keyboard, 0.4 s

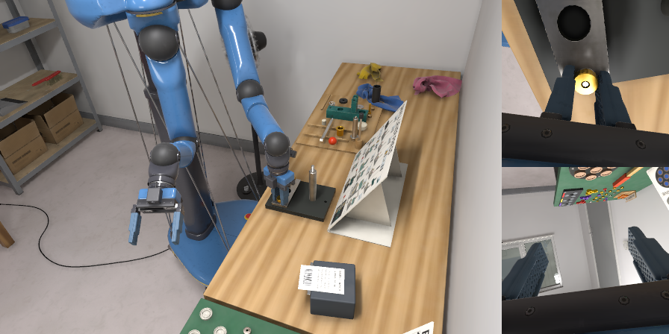R -297 679 620, -6 42 -90, 100 0 -7, 94. L 13 894 962, 0 100 0, 69 0 -72, 26. Base. Camera 1717, -6 61 79, 100 10 0

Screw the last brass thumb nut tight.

L> a1 q5 x26
